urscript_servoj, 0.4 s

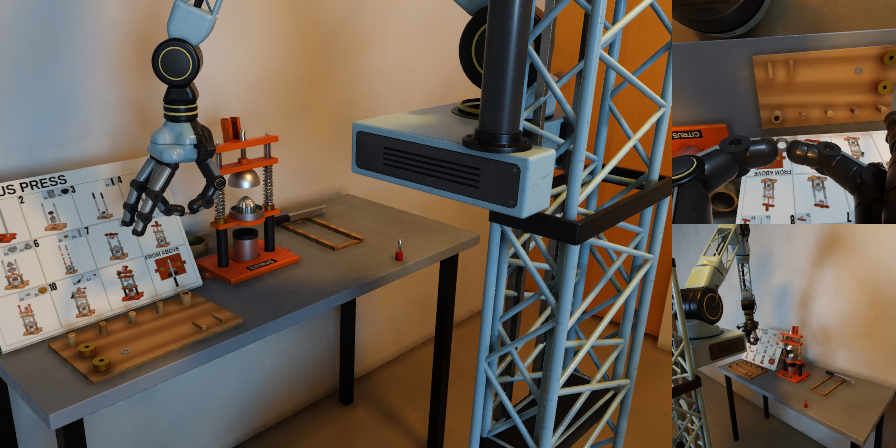R joints -25 38 11 121 -19 22 -32, 519 313 219, 1 1 -100, 12 99 1, 7, tips 0 -18 158, 30 104 172, 0 12 160, -30 100 173. Torso joints 616. Base. Camera -520 963 629, 66 -67 -34, -71 -71 1
servoj([-0.4302, 0.6629, 0.2001, 2.1033, -0.3275, 0.3882, -0.5632])
rq_move(243)
set_thumb([0.000, -0.018, 0.158])
set_index([0.030, 0.104, 0.172])
set_middle([0.000, 0.012, 0.160])
set_ring([-0.030, 0.100, 0.173])
set_torso([0.616])
set_base([0.000, 0.000, 0.0000])

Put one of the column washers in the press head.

servoj([-0.3788, 0.5234, 0.1301, 2.1668, -0.1403, 0.4482, -0.3167])
rq_move(255)
set_thumb([0.000, -0.014, 0.156])
set_middle([0.000, 0.007, 0.157])
